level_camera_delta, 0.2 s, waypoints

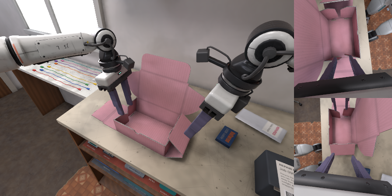R 145 331 269, -20 97 15, 66 2 75, 70. L -86 389 407, 16 99 -6, -47 2 -88, 50. Base. Camera 471, 0 64 76, 100 0 0

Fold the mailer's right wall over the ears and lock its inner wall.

R522536487487486478500 L498518500498500502502 B500500500
